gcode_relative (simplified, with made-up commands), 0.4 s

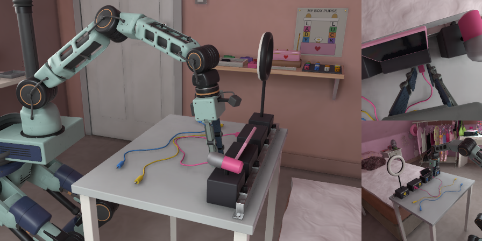R 673 -116 55, 17 -1 -99, -13 -99 -1, 33. Base. Camera 799 -1041 488, -23 92 -33, 97 24 0

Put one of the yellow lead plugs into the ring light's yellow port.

G91 G1 X-13.1 Y7.5 Z15.3 A-0.1 B-0.3 C0.7 S33.3
